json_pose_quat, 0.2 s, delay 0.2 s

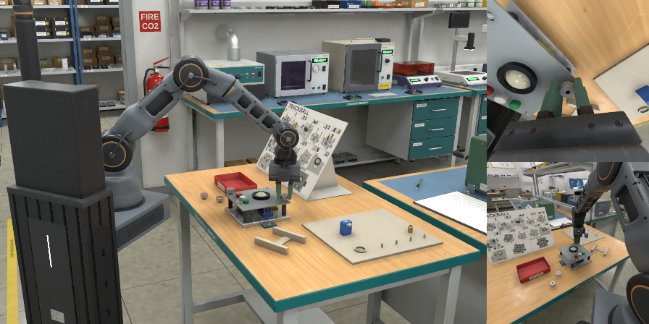R 329 -430 86, 1 0 -100, 30 -96 0, 23. Base. Camera -1088 -962 666, 86 41 -30, 43 -90 0
{"arm": {"position": [0.329, -0.430, 0.086], "rotation": [0.000, 0.989, 0.149, 0.003], "gripper": 0.023}, "base": [0.000, 0.000, 0.000]}

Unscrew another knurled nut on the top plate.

{"arm": {"position": [0.329, -0.431, 0.086], "rotation": [0.004, 0.821, 0.571, 0.001], "gripper": 0.015}}
